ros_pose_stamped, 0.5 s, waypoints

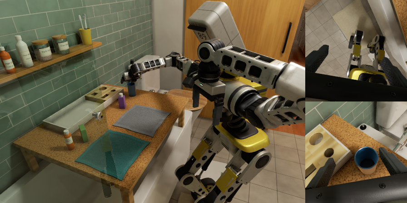R 332 -639 129, 9 -76 -64, -99 -12 0, 92. L 260 175 314, 0 0 -100, 0 -100 0, 110. Base. Camera 614 664 689, -29 -83 -49, -94 35 -4
right_pose: {position: {x: 0.3320, y: -0.6388, z: 0.1286}, orientation: {x: 0.675, y: -0.602, z: 0.320, w: 0.281}}
right_gripper: {position: 0.0919}
left_pose: {position: {x: 0.2599, y: 0.1753, z: 0.3145}, orientation: {x: -1.000, y: 0.000, z: -0.001, w: 0.000}}
left_gripper: {position: 0.1100}
base: {forward: 0.0000, left: 0.0000, turn_left: 0.000}

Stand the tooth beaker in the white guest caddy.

right_pose: {position: {x: 0.3155, y: -0.6193, z: 0.1169}, orientation: {x: 0.635, y: -0.645, z: 0.299, w: 0.302}}
left_pose: {position: {x: 0.2598, y: 0.1752, z: 0.3145}, orientation: {x: -1.000, y: 0.000, z: -0.001, w: 0.000}}
